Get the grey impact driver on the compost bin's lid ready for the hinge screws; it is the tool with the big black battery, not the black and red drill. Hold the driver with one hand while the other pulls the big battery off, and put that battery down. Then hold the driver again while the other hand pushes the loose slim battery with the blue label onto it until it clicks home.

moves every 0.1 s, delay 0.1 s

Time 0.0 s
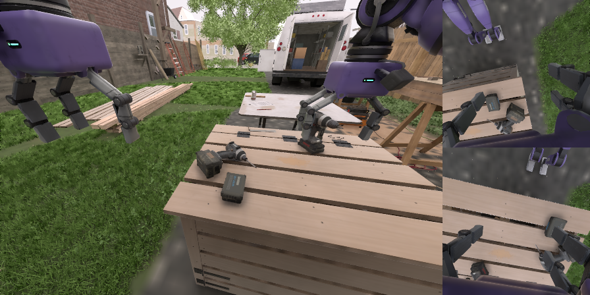C531 R569542335500600500402500521128e611495263 L443530310500600500402500520128e376508278

hold
L501501502500497500500
L503503505500492500500
L507508512501482500500
L512512519501470500460
L515515525501461500460
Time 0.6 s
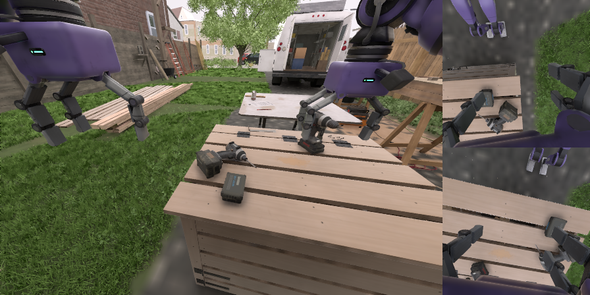C531 R569542335500600500402500521128e611495264 L446532314500600501400500500127e377508280

L517518529502455500460
L519519531502452500470e514501520
L519520531502450499500
L519519532503450499500
L519519532503451499500
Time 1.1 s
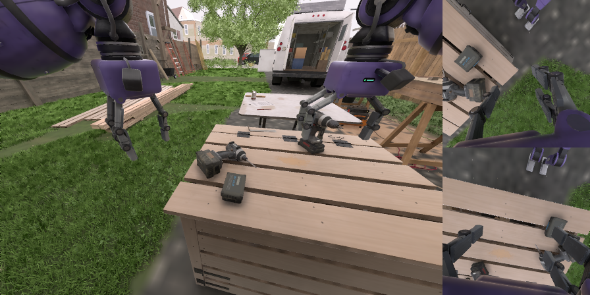C531 R569542335500600500402500521128e611495263 L455542329498600502437501422077e385509291

L519519531503451499500
L519520531504450498500e518502518
L519520532504450498500e518502517
L519518532504450497500e519503517
L519519531504451497500
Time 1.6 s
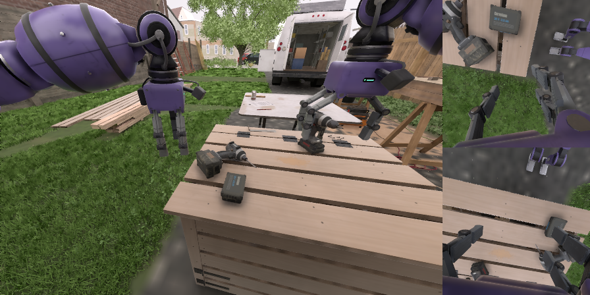C531 R569542335500600500402500521128e611495264 L466553347497600505526506404077e395512302

L519519531504451497500
L519519532504450497500
L519519532504450497500
L519519532505451496500e524504515
L519520531505451496500
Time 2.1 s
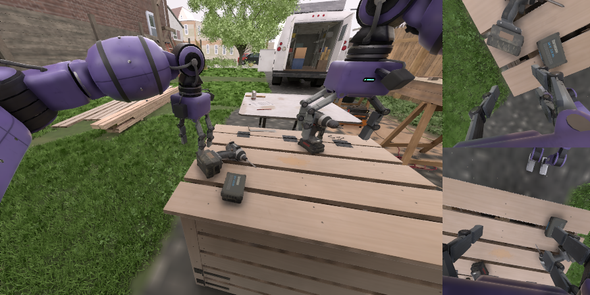C531 R569542335500600500402500521128e611495263 L477565366495600508596506474077e411516314

L519519531505451495500
L519519532505451495500
L518519532505451495500
L519519532505451495500
L519519532505451495500
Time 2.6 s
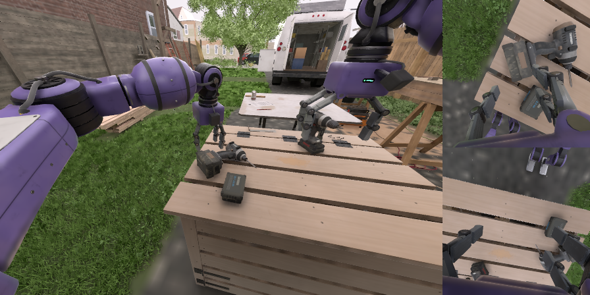C531 R569542335500600500402500521128e611495263 L486574381495599511583498556077e423520320

L519519531505451494500e534509510
L519519532506450494500e536509508
L519518532506451494500e540510507
L518518529505454494500
L516515527505459494500
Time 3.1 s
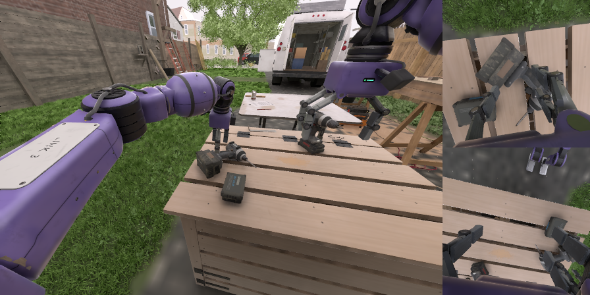C531 R569542335500600500402500521128e611495263 L497586400493599513496486599077e448527326

L512512521505469496500
L508507514504480497500
L504503507503490498500
hold
L500499501
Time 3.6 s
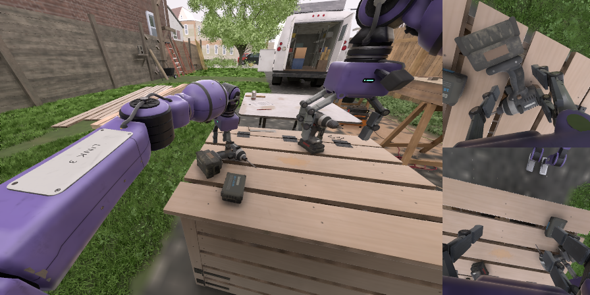C531 R569542335500600500402500521128e611495263 L501590406493598516462483591077e459530326

L500500501500500500500
hold
hold
hold
L500504501
L500511502
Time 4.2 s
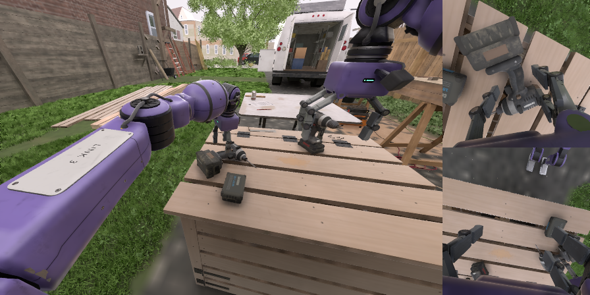C531 R569542335500600500402500521128e611496263 L501590407493599516462483591077e459530326

L499521503
L498529505
L498532505
L498530505
L499525504
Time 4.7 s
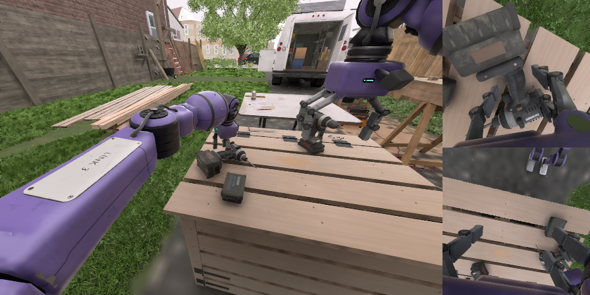C531 R569542335500600500402500521128e611495263 L500603409493599515462483591077e463539326

L499520503500500500460
L499513502500500500460
L499507502501500500460
hold
L500501500500500500460
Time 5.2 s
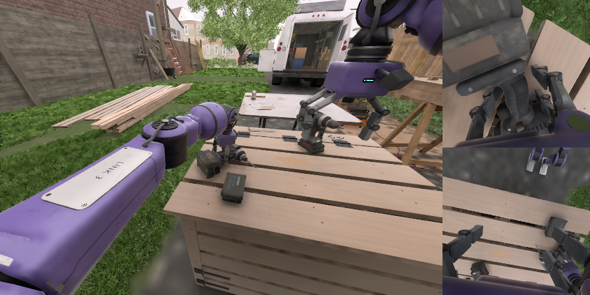C531 R569542335500600500402500521128e611495263 L500611410493599516462483591070e466542325

L500500500500500500460
L500500501500500500490
L500499501500500500490
L500499500500500500490
hold
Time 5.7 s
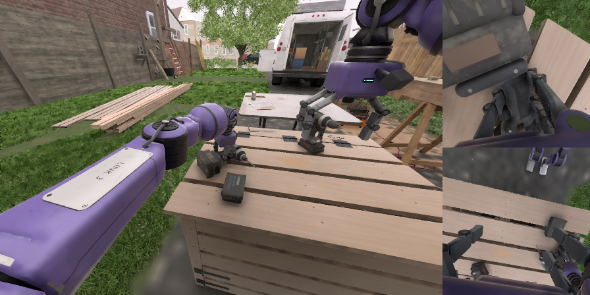C531 R569542335500600500402500521128e611496263 L500612410493599516462483591041e466543325

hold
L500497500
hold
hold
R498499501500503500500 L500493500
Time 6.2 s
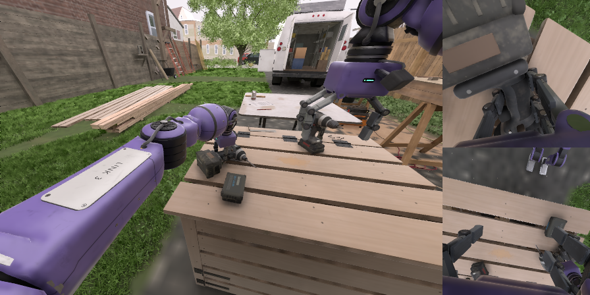C531 R569542335500600500402500521128e611495263 L500612410493598516462483591040e465543325

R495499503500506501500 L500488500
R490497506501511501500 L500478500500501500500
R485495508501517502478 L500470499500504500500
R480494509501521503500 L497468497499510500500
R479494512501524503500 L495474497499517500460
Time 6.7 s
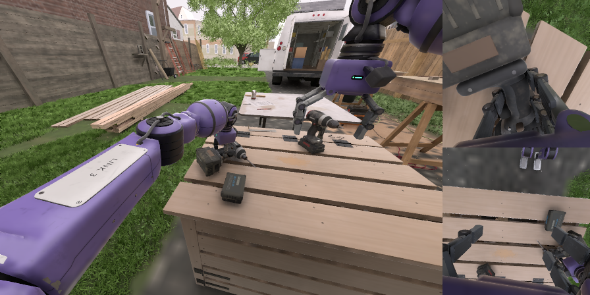C531 R564541337498600501407498537128e609494266 L499606410493598517464482592045e464539325

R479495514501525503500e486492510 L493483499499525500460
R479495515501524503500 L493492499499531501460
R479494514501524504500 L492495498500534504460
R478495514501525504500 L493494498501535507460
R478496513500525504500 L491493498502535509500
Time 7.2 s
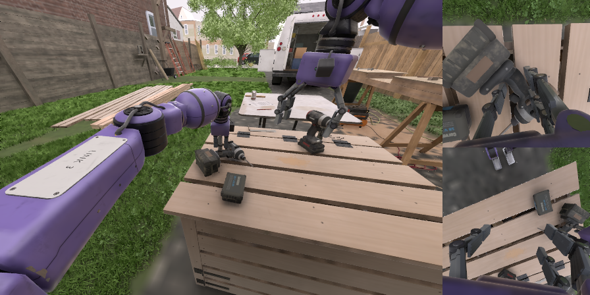C531 R552538346493600504438492578106e599491273 L496596410499598518519482597045e452534326

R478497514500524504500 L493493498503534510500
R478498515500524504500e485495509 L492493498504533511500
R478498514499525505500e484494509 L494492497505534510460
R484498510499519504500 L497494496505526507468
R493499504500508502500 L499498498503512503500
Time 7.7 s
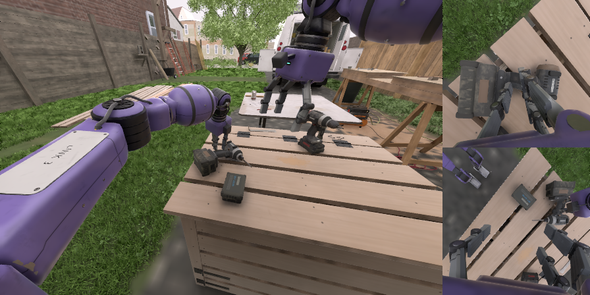C531 R540536353488599507480491598106e592488279 L493592408495596528575485564004e442530326

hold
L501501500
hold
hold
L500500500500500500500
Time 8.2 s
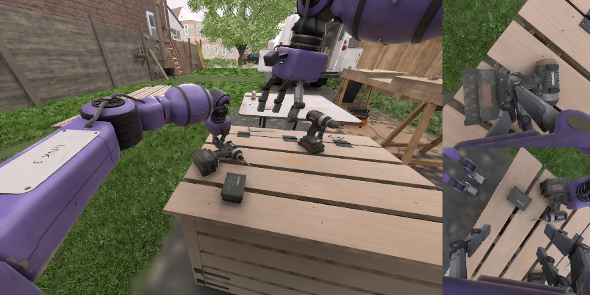C531 R539536354487599508484490598106e592488279 L493592408496595530579485559000e441530326

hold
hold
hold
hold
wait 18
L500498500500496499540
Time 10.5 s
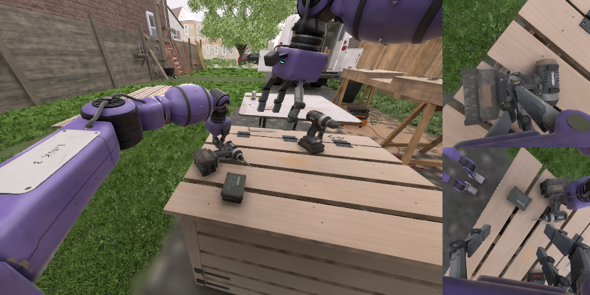C531 R539536354487599508484490598106e592488278 L493592408496595530579485559000e441530326

L501496500499490497540
L503493500499482495540
L504492501498473493540
L504491501498466491540
L505493501498462491540
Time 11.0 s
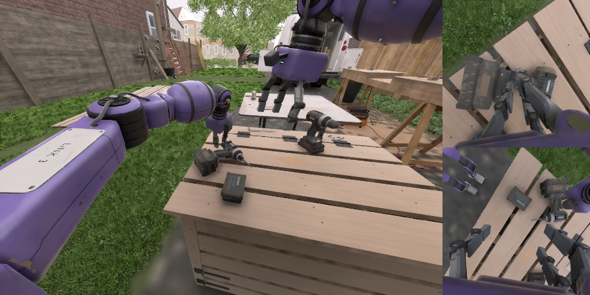C531 R539536354487599508484490598106e592488278 L495589408495597525547480586032e446529326

L504496501498460492540
L505500501498460492525
L505503501498464493500
L504505501498469494500
L502504501499478496500
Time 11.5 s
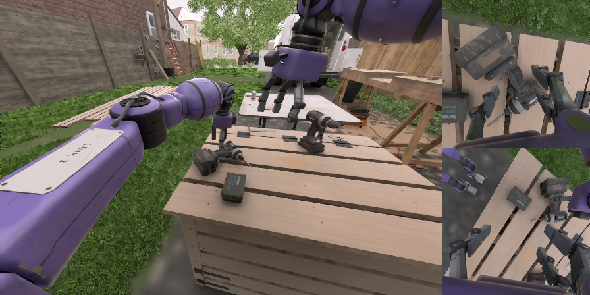C531 R539536354487599508484490598106e592488278 L497588409494598518483481597077e455530326

L501503501500487498500
L501501500500494499500
hold
L500500500
hold
hold
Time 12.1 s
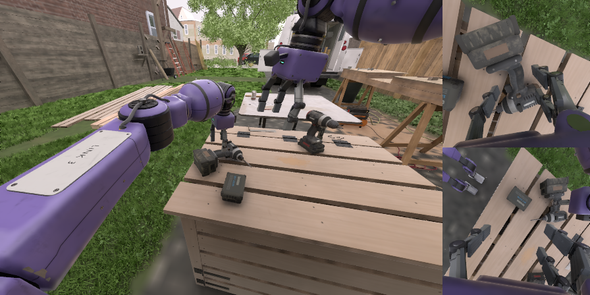C531 R539536354487599508484490598106e592488278 L497589409494599516465483592077e458531326

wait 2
L500505501
L499512502500500501500
L498522503
L497529505
L498532505
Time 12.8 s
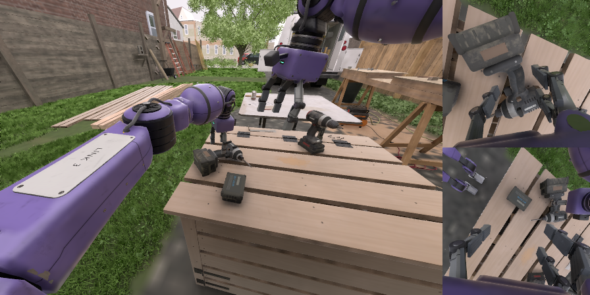C531 R539536354487599508484490598106e592489279 L497594410493598516466483592077e460534326

L498531505
L498526504
L498521503500500500460
L499513503500500500460
L500507502500500500460
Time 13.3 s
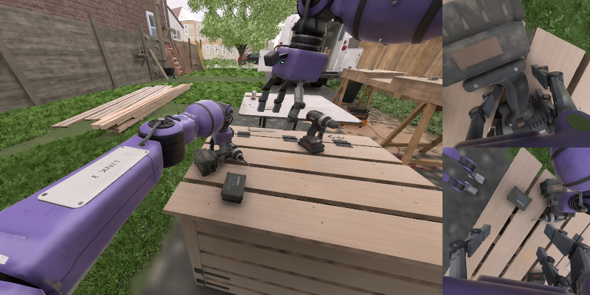C531 R539536354487599508484490598106e592488278 L496610412493599515466483592077e467543325

hold
L500501500501500501460
L500500500501500501460
L499500500500500500460
L499500500500500500490
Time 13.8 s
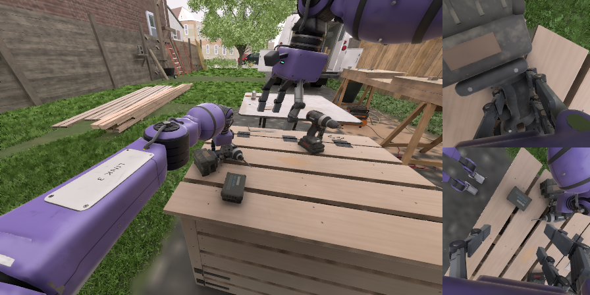C531 R539536354487599508484490598106e592489278 L496612412493598516466482592042e467543325

L499499500500500500490
L500499500500500500490
hold
hold
hold
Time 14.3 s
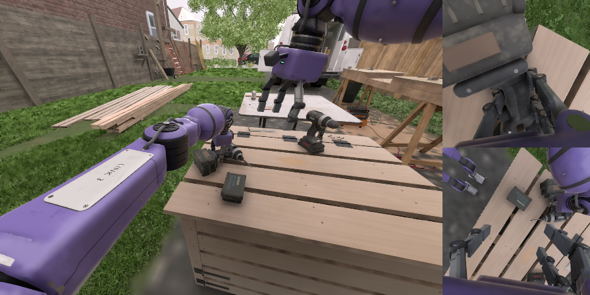C531 R539536354487599508484490598106e592489279 L496612413493598517465482592040e467544325

R499500501500502500500 L500494499
R497500502500504501500 L500488499
R493500503499507501500 L500479499499502500500
R491499504499510502500 L500470498499504499500
R489498505500513503500 L498467497499510499500
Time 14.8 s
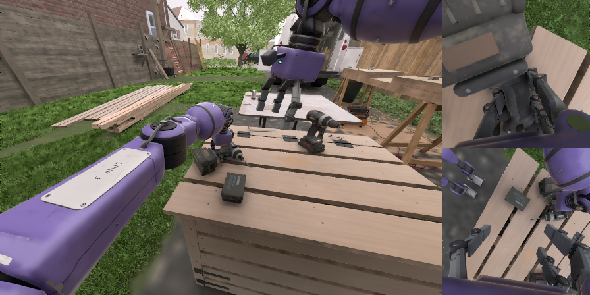C531 R538536355487599508490491599106e590488279 L495610412493598517466482592040e465542325

R488499506500514503500 L495466496499516500500
R486499507499515503500 L495473497499524500500
R486499507499515503500 L494481497499530501500
R487499507499515503500 L494487496500533504500
R488499507499515503500 L494486496501533507500
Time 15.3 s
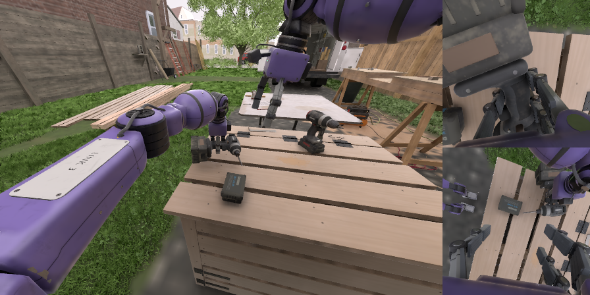C531 R530536359484598510520493598106e584488282 L493598412500598518510482598040e451535326

R487499507499515504500 L496485495501532509500
R487499507499514504500e489497504 L497485494502531511500
R487499507498514503500 L497485494504531511500
R487498507498515503500 L497486494506532511500
R487499507499515504500 L497486493507531510500
